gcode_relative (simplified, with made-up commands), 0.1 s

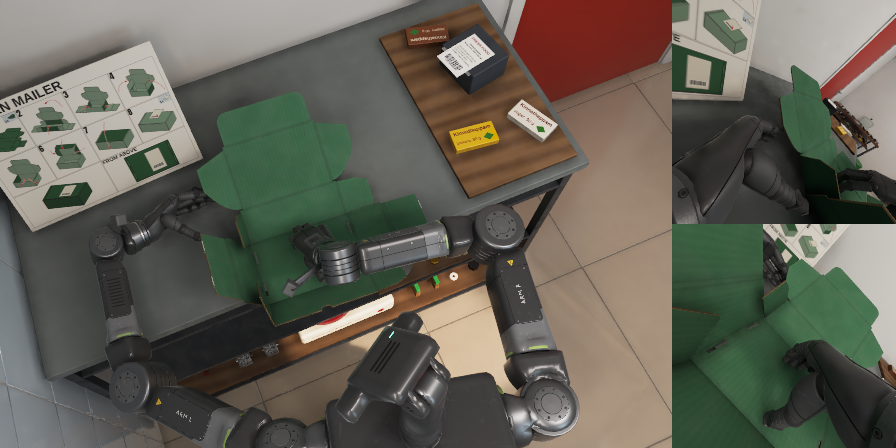R 470 135 877, 1 1 -100, 91 40 1, 80, tips 15 -1 124, 21 94 125, 4 94 125, -12 95 122, -27 95 107. L 597 337 915, -23 -94 -26, -97 22 9, 96, tips 15 13 123, 21 -106 124, 4 -106 125, -12 -107 122, -28 -103 103. Base. Camera -51 112 2191, 41 -3 -91, -17 -98 -4

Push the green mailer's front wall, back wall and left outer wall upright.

T1 G91 G1 X0.0 Y0.0 Z0.0 A0.0 B0.0 C0.0 S65.0
